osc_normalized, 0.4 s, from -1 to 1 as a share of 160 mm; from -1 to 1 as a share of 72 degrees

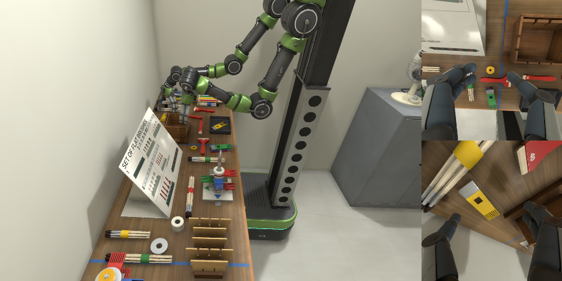R 682 -137 61, 2 33 -95, -84 52 16, 112, tips 0 -65 146, 12 63 147, -12 63 147. L 532 188 198, 16 4 -99, -5 -100 -4, 53, tips 0 35 145, 12 -34 147, -12 -35 146. Base. Camera 406 1222 808, -1 -81 -59, -100 -2 4

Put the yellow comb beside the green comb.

[0.059, -0.045, -0.018, -0.189, -0.047, 0.283, -0.29, 0.000, 0.088, -0.001, 0.000, -0.097, -0.001, 0.000, -0.098, -0.001, 0.001, 0.002, -0.001, 0.000, 0.000, 0.000, 0.16, 0.000, 0.000, 0.000, 0.000, 0.000, 0.000, 0.000, 0.000, 0.000, 0.000, 0.000, 0.000]
